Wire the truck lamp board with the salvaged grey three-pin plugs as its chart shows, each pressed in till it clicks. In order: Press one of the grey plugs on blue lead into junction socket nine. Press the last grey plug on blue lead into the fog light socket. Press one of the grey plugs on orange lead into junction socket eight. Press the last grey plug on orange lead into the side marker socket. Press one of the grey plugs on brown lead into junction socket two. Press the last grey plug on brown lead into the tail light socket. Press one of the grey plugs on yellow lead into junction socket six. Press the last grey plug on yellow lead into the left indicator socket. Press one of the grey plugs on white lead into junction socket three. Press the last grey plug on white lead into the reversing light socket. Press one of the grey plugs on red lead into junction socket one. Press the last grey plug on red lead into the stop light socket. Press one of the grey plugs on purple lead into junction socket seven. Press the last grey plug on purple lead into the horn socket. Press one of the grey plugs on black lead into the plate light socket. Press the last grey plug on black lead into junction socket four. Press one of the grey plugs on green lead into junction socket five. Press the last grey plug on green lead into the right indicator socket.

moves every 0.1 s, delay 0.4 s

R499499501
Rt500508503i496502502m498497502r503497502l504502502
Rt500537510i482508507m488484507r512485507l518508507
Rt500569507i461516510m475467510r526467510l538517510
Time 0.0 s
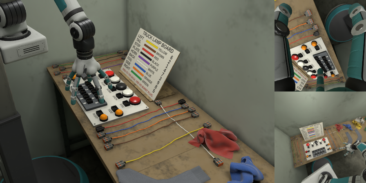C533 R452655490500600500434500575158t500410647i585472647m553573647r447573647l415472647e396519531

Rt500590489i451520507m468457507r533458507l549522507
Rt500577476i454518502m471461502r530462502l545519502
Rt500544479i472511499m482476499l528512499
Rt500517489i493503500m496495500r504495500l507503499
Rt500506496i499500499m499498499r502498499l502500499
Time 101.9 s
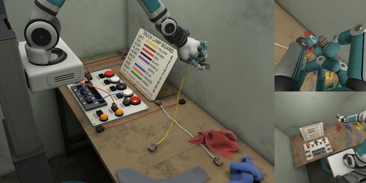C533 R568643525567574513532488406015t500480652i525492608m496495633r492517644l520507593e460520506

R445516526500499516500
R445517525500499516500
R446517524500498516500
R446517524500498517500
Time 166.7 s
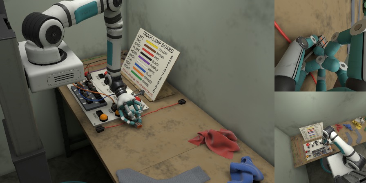C533 R499721525546556431430475433015t500478652i525490608m496494633r494516645l520506593e469583567

R499476524528491516500
R499479528531491518500
R499479531532491520500
R499480532531489522500
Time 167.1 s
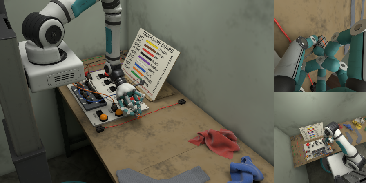C533 R499708529545568442436480426015t500478652i525490608m496494633r494516645l520506593e468564562

R500482533529486523500
R501485529522485520500
R501488523515486516500
R501490520511487514500
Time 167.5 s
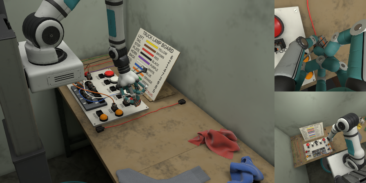C533 R498699543529595485450501413015t500478652i525490608m496494633r494516645l520506593e467539542

R502490521510485514500
R502489526508478516500
R501487532506471518500
R500485538502466517500
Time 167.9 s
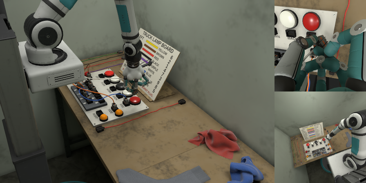C533 R497693557499598520466518408015t500478652i525490608m496494633r494516645l520506593e470534529

R499484541498464514500
R496488537493464512500
R491497529490466510500
R480516517492477506500
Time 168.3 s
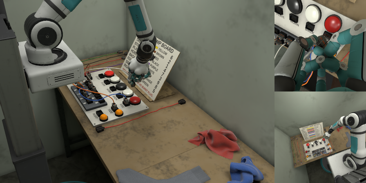C533 R496688569468592525493524403015t500478652i525490608m496494633r494516645l520506593e475540531

R469533506497488502500
R467542496
R472545492501499499500
R482541493
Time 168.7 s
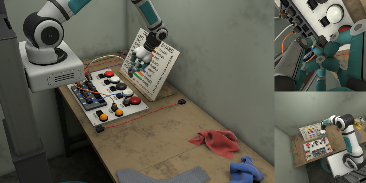C533 R494683584446584493540518410015t500478652i525490608m496494633r494516645l520506593e475553546

R490532496
R496517498
hold
hold
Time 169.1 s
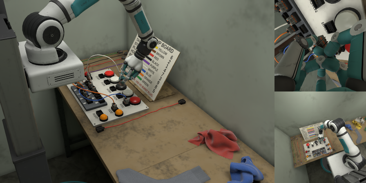C533 R480703584446583484550516415015t500478652i525490608m496494633r494516645l520506593e475566556

hold
hold
hold
hold
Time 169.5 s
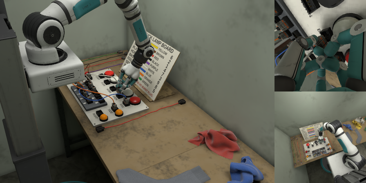C533 R479709583446583484550516415015t500478652i525490608m496494633r494516645l520506593e475569557

R500499499
hold
hold
hold
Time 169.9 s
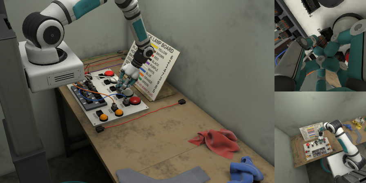C533 R479709583447583484550516415015t500478652i525490608m496494633r494516645l520506593e475569557

hold
hold
hold
hold
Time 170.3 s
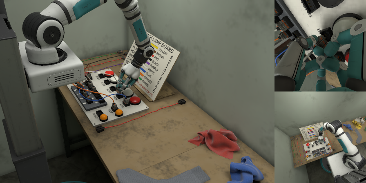C533 R479709583447583484550516415015t500478652i525490608m496494633r494516645l520506593e475569557

R500503498501501501500
R500506498502503502500
R500506498
R500504499
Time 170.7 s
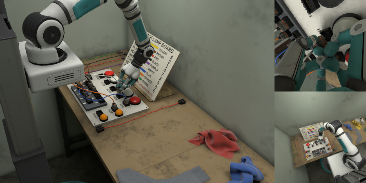C533 R479709583447583484550516415015t500478652i525490608m496494633r494516645l520506593e475569557

R499503499
R499504498
R500504498503500501500
R500504497504500502500
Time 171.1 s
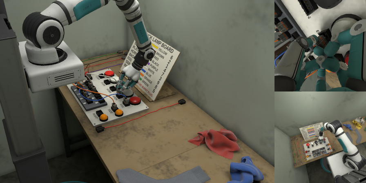C533 R479711583445582487547518414015t500478652i525490608m496494633r494516645l520506593e477571556

R499505499498500499500
R497506501493500496500
R498506499499500499500
R500507496507500503500
